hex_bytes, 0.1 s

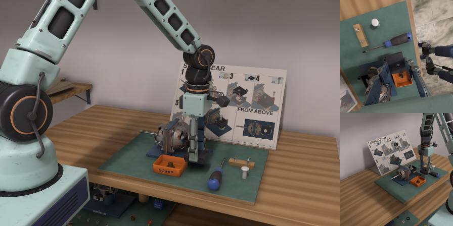R 81 439 898, 1 100 -1, -37 0 -93, 51. Base. Camera 533, 0 34 94, 100 0 0

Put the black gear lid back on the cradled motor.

7C774F747800800800AF9800800800
